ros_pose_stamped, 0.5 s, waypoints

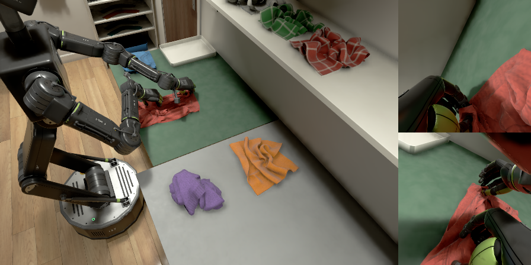R 440 19 833, -1 25 -97, 100 3 0, 37, tips 15 21 124, 21 73 125, 4 73 125, -12 73 121, -27 75 109. L 645 16 826, 15 41 -90, -99 6 -14, 8, tips 16 -40 120, 21 -61 123, 4 -66 123, -12 -67 122, -28 -69 109. Base. Camera 224 -1034 1803, 28 59 -76, 91 -42 0
right_pose: {position: {x: 0.4396, y: 0.0195, z: 0.8330}, orientation: {x: -0.690, y: -0.712, z: -0.090, w: 0.092}}
right_gripper: {position: 0.0371}
right_thumb: {thumb_x: 0.0149, thumb_y: 0.0208, thumb_z: 0.1244}
right_index: {index_x: 0.0210, index_y: 0.0727, index_z: 0.1252}
right_middle: {middle_x: 0.0036, middle_y: 0.0730, middle_z: 0.1252}
right_ring: {ring_x: -0.0122, ring_y: 0.0731, ring_z: 0.1213}
right_little: {little_x: -0.0274, little_y: 0.0747, little_z: 0.1089}
left_pose: {position: {x: 0.6454, y: 0.0159, z: 0.8260}, orientation: {x: -0.678, y: 0.700, z: 0.096, w: 0.204}}
left_gripper: {position: 0.0084}
left_thumb: {thumb_x: 0.0164, thumb_y: -0.0403, thumb_z: 0.1197}
left_index: {index_x: 0.0209, index_y: -0.0614, index_z: 0.1233}
left_middle: {middle_x: 0.0038, middle_y: -0.0660, middle_z: 0.1234}
left_ring: {ring_x: -0.0124, ring_y: -0.0669, ring_z: 0.1217}
left_little: {little_x: -0.0280, little_y: -0.0689, little_z: 0.1090}
base: {forward: 0.0000, left: 0.0000, turn_left: 0.000}

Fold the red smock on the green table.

right_pose: {position: {x: 0.4396, y: 0.0193, z: 0.8292}, orientation: {x: -0.691, y: -0.712, z: -0.085, w: 0.086}}
right_gripper: {position: 0.0377}
right_thumb: {thumb_x: 0.0150, thumb_y: 0.0201, thumb_z: 0.1246}
right_index: {index_x: 0.0214, index_y: 0.0734, index_z: 0.1257}
right_middle: {middle_x: 0.0045, middle_y: 0.0716, middle_z: 0.1253}
right_ring: {ring_x: -0.0122, ring_y: 0.0733, ring_z: 0.1216}
right_little: {little_x: -0.0277, little_y: 0.0742, little_z: 0.1094}
left_pose: {position: {x: 0.6456, y: 0.0159, z: 0.8224}, orientation: {x: -0.678, y: 0.700, z: 0.096, w: 0.204}}
left_gripper: {position: 0.0162}
left_thumb: {thumb_x: 0.0153, thumb_y: -0.0314, thumb_z: 0.1234}
left_index: {index_x: 0.0209, index_y: -0.0623, index_z: 0.1242}
left_middle: {middle_x: 0.0038, middle_y: -0.0631, middle_z: 0.1251}
left_ring: {ring_x: -0.0124, ring_y: -0.0597, ring_z: 0.1217}
left_little: {little_x: -0.0280, little_y: -0.0622, little_z: 0.1090}
base: {forward: 0.0004, left: 0.0001, turn_left: 0.000}
